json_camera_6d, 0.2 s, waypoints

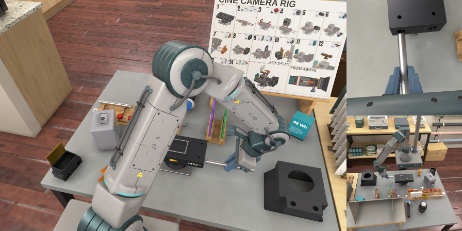R 186 168 842, -40 57 71, 24 -69 68, 14. Base. Camera 795, -2 -71 -71
{"arm": {"position": [0.186, 0.168, 0.842], "rotation": [-0.883, -0.446, -0.145, 0.236, -0.690, 0.684], "gripper": 0.014}, "base": [0.000, 0.000, 0.000]}

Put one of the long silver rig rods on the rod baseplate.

{"arm": {"position": [0.180, 0.166, 0.844], "rotation": [-0.883, -0.446, -0.146, 0.235, -0.690, 0.684], "gripper": 0.000}, "base": [0.000, 0.000, 0.000]}
